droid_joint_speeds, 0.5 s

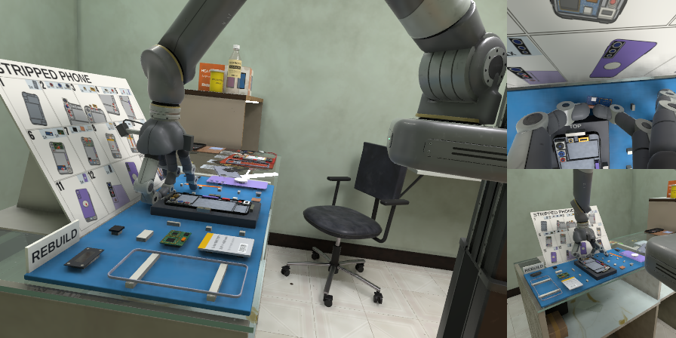R joints -47 51 -33 98 25 45 66, 606 202 14, 7 -4 -100, 14 -99 5, 4, tips 0 -15 158, 30 115 165, 0 12 160, -30 115 165. Torso joints 906. Base. Camera 192 749 240, 34 -92 -21, -93 -37 10

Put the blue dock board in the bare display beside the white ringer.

[-0.03, -0.07, -0.03, 0.04, -0.04, 0.04, 0.01, 1.00, 0.000, 0.000, 0.000, 0.000, -0.002, 0.001, 0.000, 0.000, 0.000, 0.000, -0.011, 0.007, 0.000, 0.000, 0.000, 0.000]
